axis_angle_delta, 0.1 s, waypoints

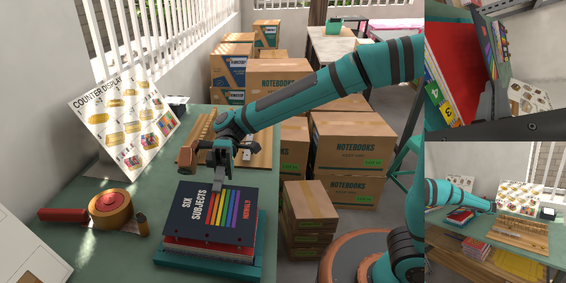R 631 -52 923, 29 92 -26, 8 24 97, 1. Base. Camera 668 472 1369, -5 -86 -51, -99 9 -5

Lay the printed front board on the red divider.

position: 0.1 0.3 -0.3; rotation: -0.48 0.33 -0.81 0.4; gripper: 0.0
base: 0.1 0.0 0.0
